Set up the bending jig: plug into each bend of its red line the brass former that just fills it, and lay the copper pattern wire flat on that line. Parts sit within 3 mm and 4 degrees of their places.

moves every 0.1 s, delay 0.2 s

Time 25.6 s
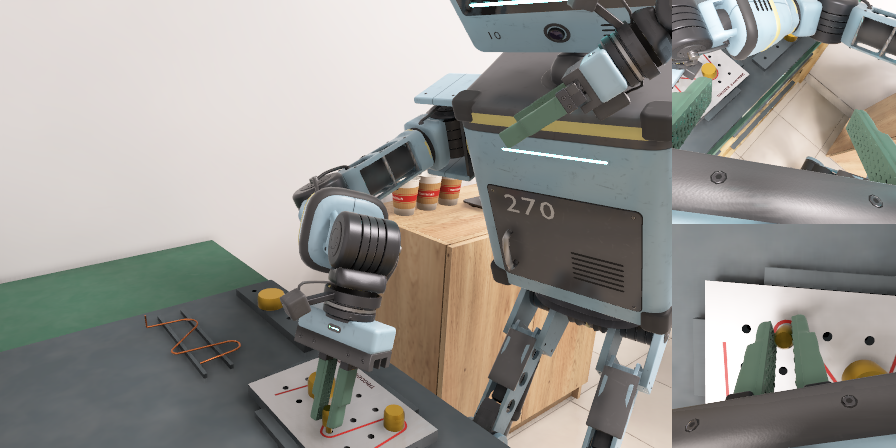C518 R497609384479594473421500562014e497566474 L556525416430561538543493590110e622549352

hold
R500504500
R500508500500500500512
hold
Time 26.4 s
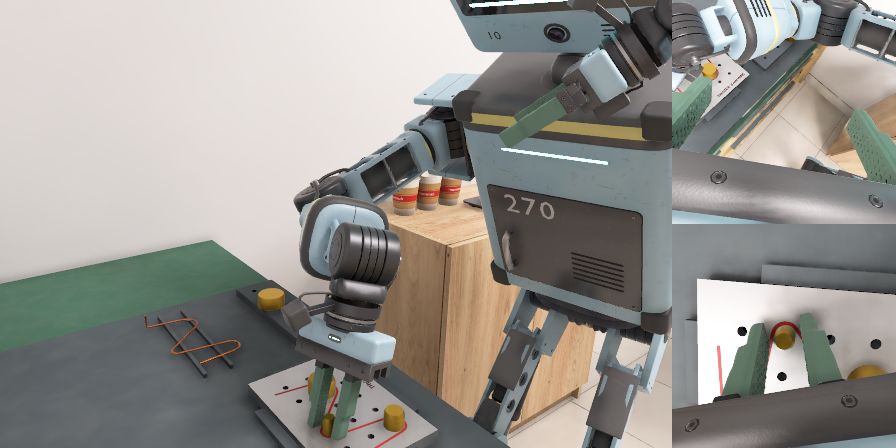C518 R497611384479594473421500562026e498567474 L555525416430561538543493590110e622549352

R499476501
R493468506500501500500
R486469513500503500497
R475480523500506500500
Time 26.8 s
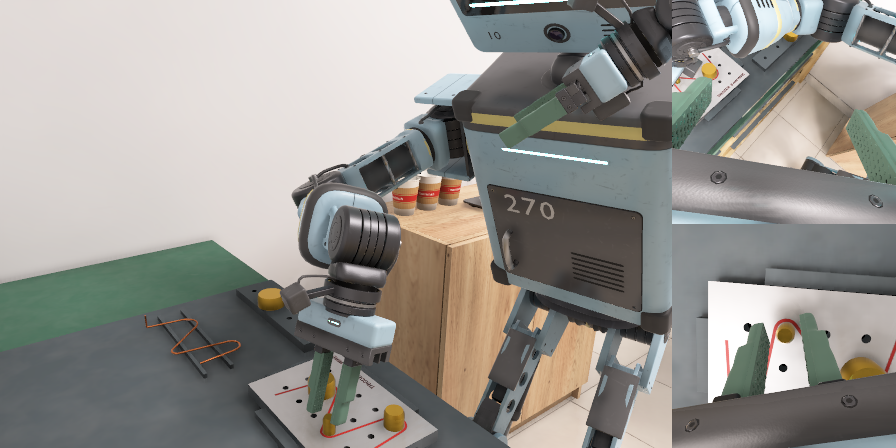C518 R496602385478594473422500562026e496563474 L556525416430561538543493590110e622549352

R465493532500508500500
R459500537500509500500
R459501538500510500497
R460500538500510500500
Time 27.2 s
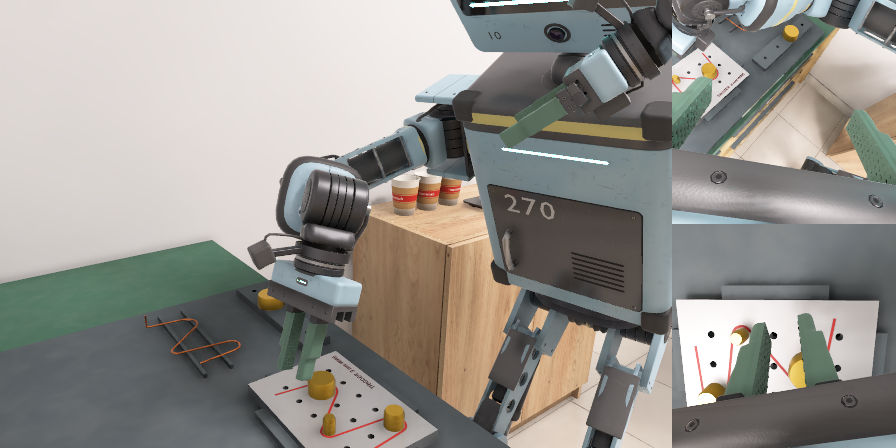C518 R483597397475594475429500570023e489562486 L555525416430561538543493590110e622549352

R460500538500509500500
R459500538500509500500
R459500538500510501497
R459500538500510501500
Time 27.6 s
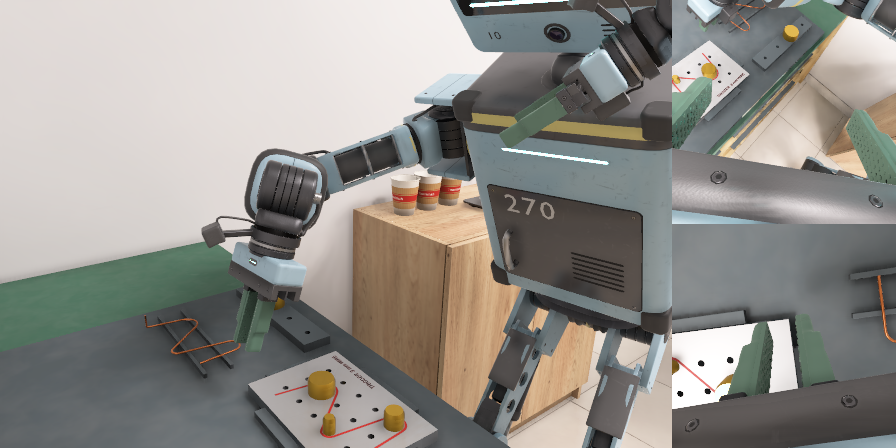C518 R466597414472594479440500580020e483562501 L555525416430561538543493590110e622549352

R460501537500509500500
R464505534500508500500
R470511528500508500500
R482517517
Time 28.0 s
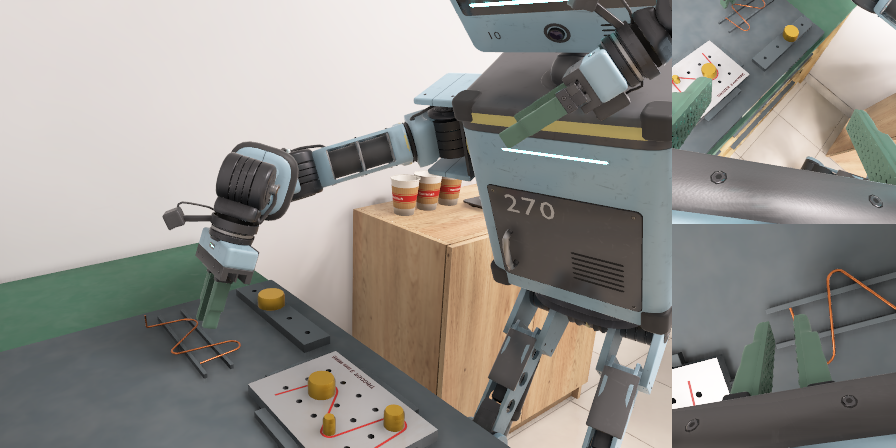C518 R449598430469593482451500587017e481561513 L555525416430561538543493590110e622549352

R493519507
R499513501
R499504500
hold
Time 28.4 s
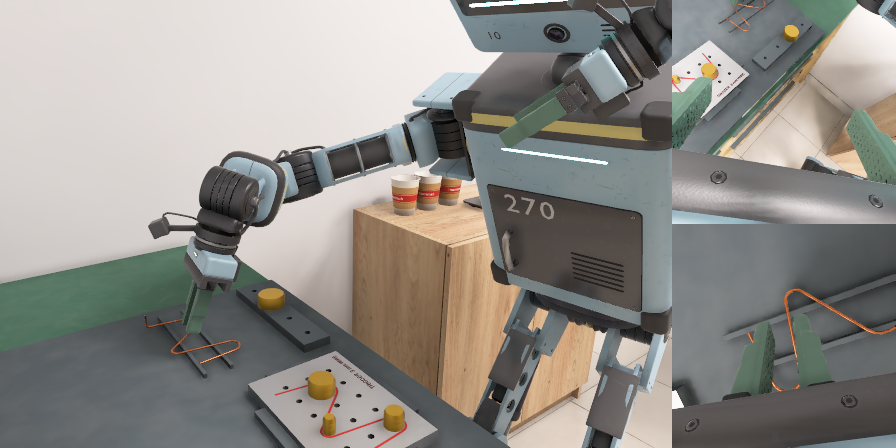C518 R444605434469594484454500589017e481563517 L555525416430561538543493590110e622549352

R500500500
R501501500
R501508501500501501500
R502515503
R502519503
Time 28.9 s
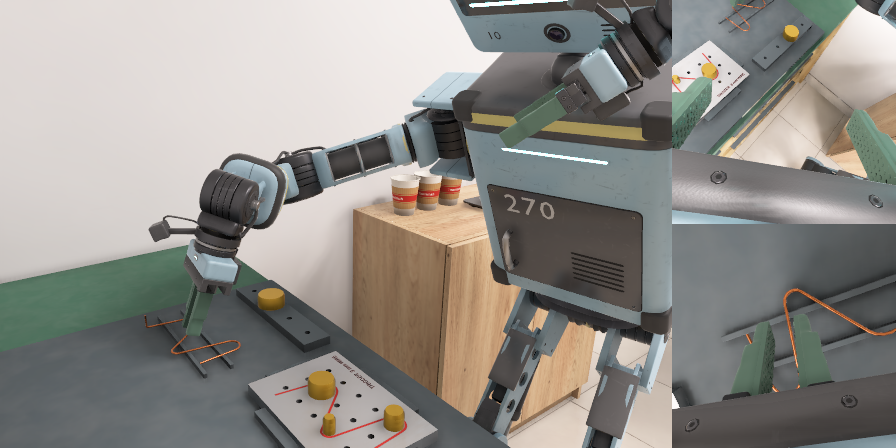C518 R444606434468593484455500589017e481564517 L555525416430561538543493590110e622549352

R501518502
R500513500
R500506500
hold
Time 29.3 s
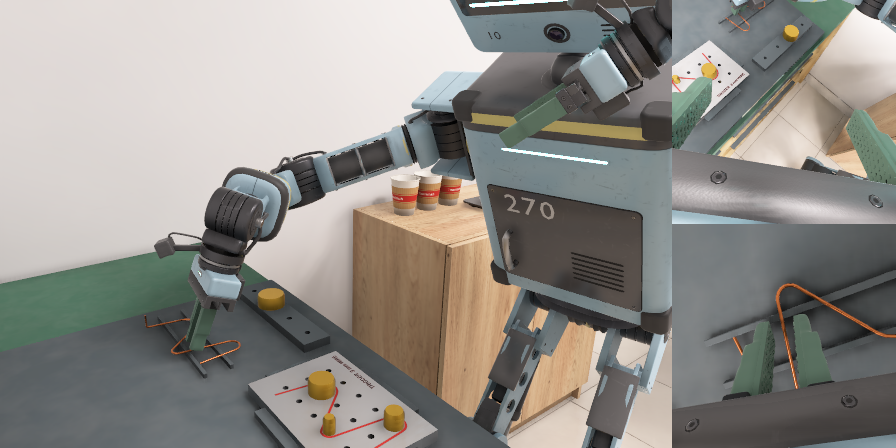C518 R445613435468593484455500589017e482567518 L555525416430561538543493590110e622549352

R500500500500500500482
hold
hold
hold
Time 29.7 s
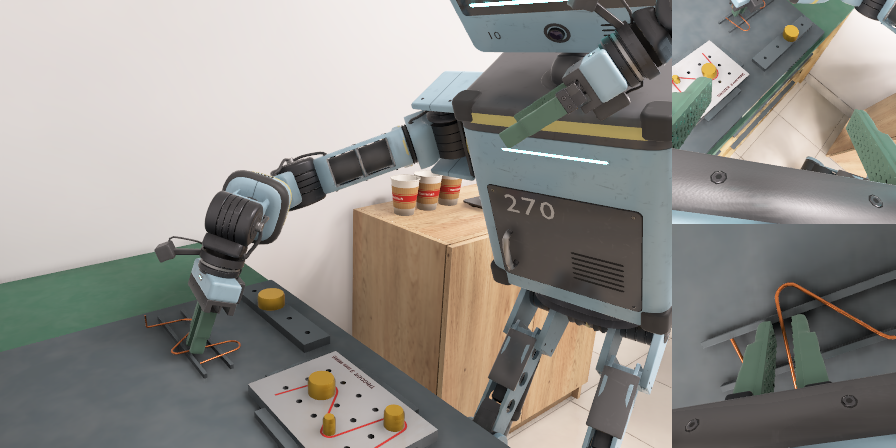C518 R445613435468593484455500589002e482567518 L555525416430561538543493590110e622549352

R501498500
R501489500
R500478500
R500474500
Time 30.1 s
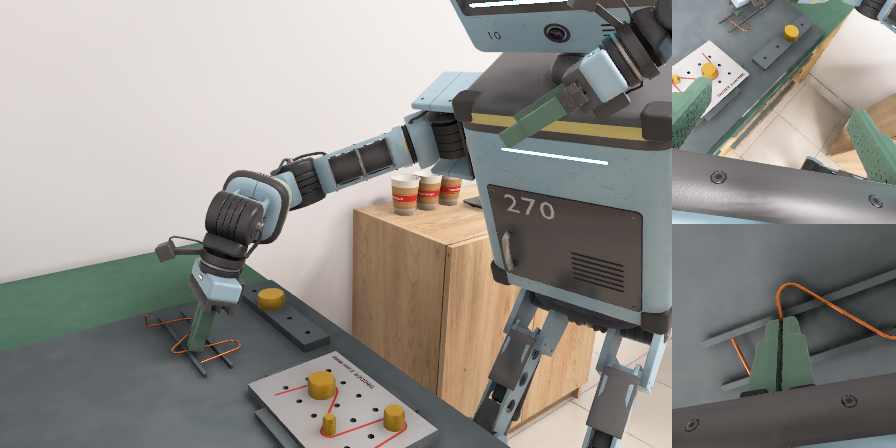C518 R445612435468593484455500589001e482566518 L555525416430561538543493590110e622549352

R500477500
R500486500
hold
R500500500
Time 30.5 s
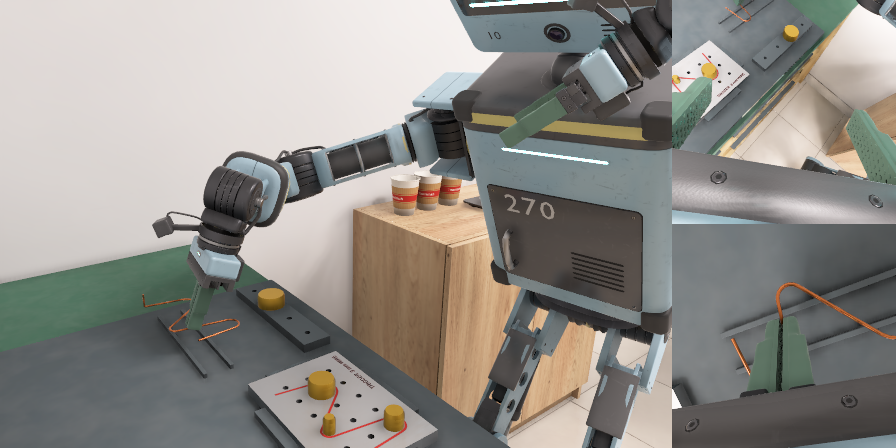C518 R445603435467593484455500589001e481563518 L555525416430561538543493590110e622549352

hold
R501500499
R509500492
R520500484
R531499474
R537499468e504501472
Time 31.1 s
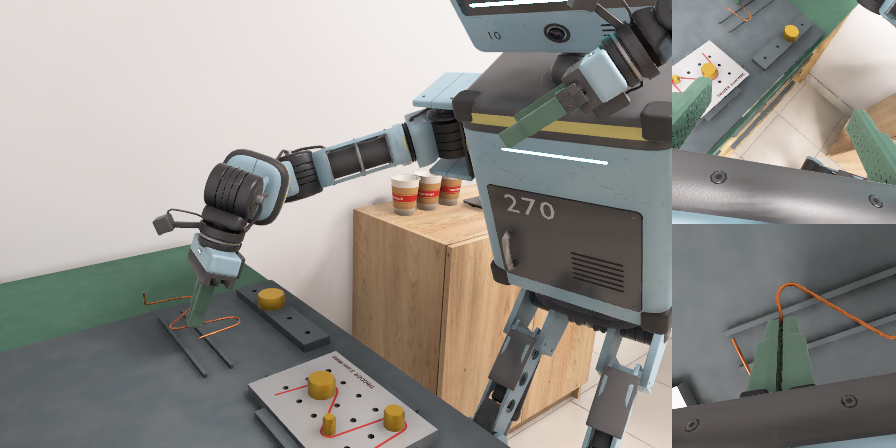C518 R447603433468593484455500589001e481563515 L555525416430561538543493590110e622549352

R541499465
R542500466
R542500466
R541499465
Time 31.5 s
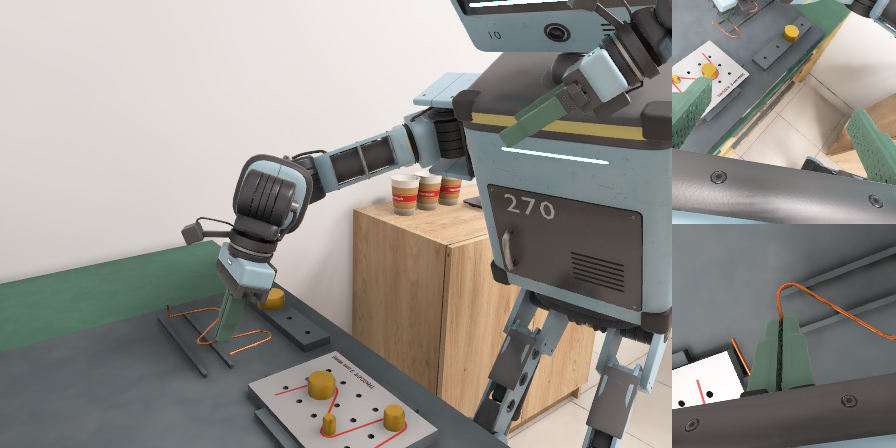C518 R463602419468593484455500589001e484565502 L555525416430561538543493590110e622549352

R542500465
R542500466
R542500466
R541499466
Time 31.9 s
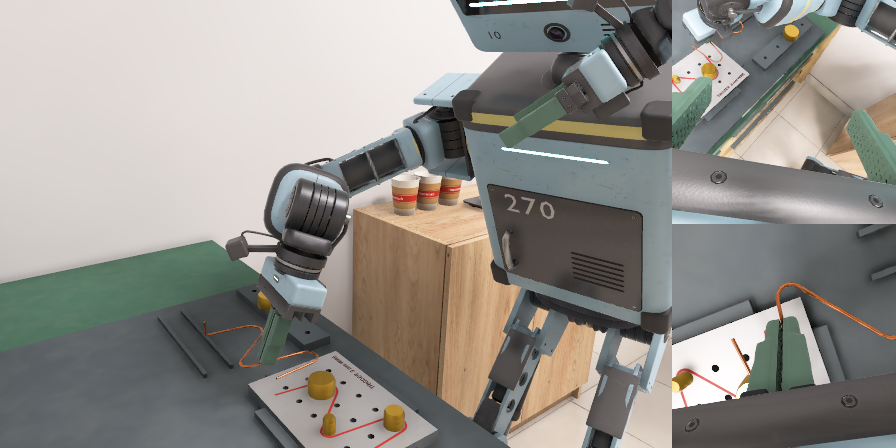C518 R481602404467593484455500589001e490566486 L555525416430561538543493590110e622549352

R541500466
R538500468
R527506478
R514510488
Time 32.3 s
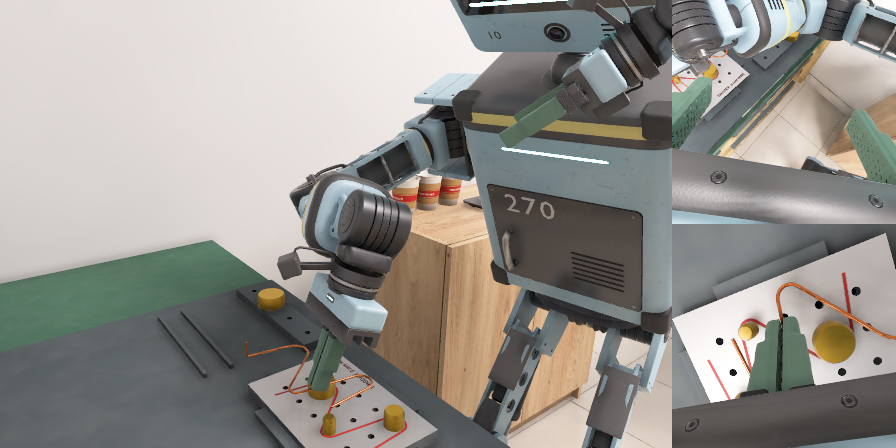C518 R499602390468593484455500589001e500565470 L555525416430561538543493590110e622549352

R505508496
hold
hold
hold
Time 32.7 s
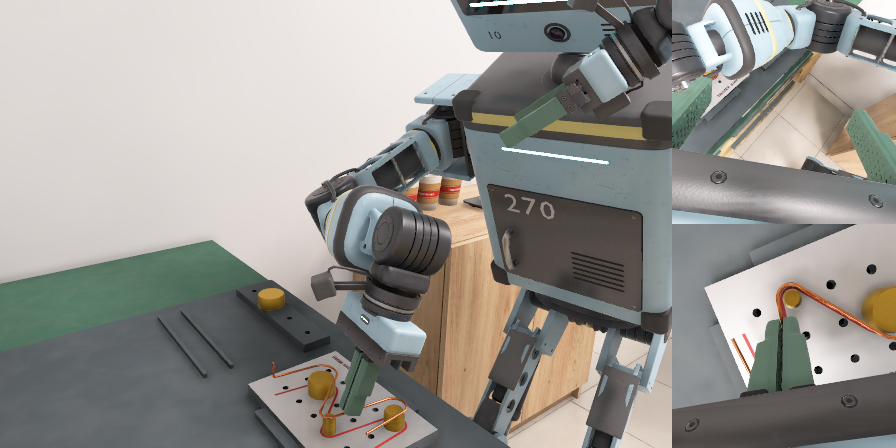C518 R504605385467593484455500589001e503566467 L555525416430561538543493590110e622549352

R500502501
R500504501
R500507500
R500510500
R500512500
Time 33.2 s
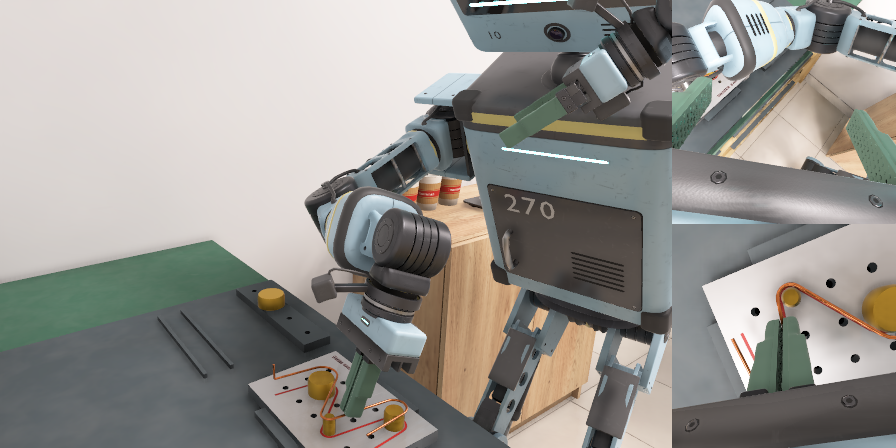C518 R504606385468593484455500589001e503567467 L555525416430561538543493590110e622549352

R500511500
R500507500
R500504500500500500511
hold
